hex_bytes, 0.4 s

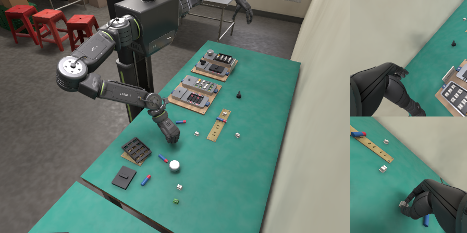R -8 735 575, 0 100 0, 77 0 -64, 3, tips 13 27 105, 13 50 106, 5 36 62, -8 34 55, -18 33 50. L 383 499 1266, 0 100 0, -79 0 62, 81, tips 13 10 103, 18 -89 104, 3 -90 105, -11 -90 102, -24 -88 86. Base. Camera 763, 0 72 70, 100 0 0

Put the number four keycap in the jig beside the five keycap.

BE27127177E67FD793FFF80B88D7C88117827CC7FE7FF7DC8007FF7E680A8007E6800800800800800800000800800800800800800800800800800800800800800800800800800
